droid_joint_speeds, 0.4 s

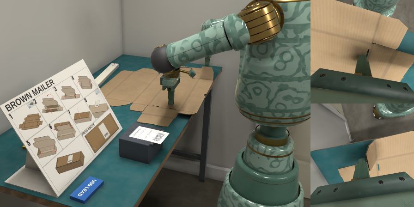R joints 45 67 -60 97 94 -87 45, 419 -415 49, 1 0 -100, -15 99 0, 0. L joints 69 10 -95 82 93 -93 112, 428 2 27, -1 1 -100, -15 99 1, 0. Torso joints 354. Base. Camera -146 1273 688, 41 -80 -43, -89 -46 1

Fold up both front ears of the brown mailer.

[0.04, -0.03, -0.03, 0.16, -0.01, -0.10, 0.23, 1.00, -0.08, -0.10, 0.00, -0.19, -0.08, 0.08, -0.10, 1.00, 0.000, 0.000, 0.000, 0.000]
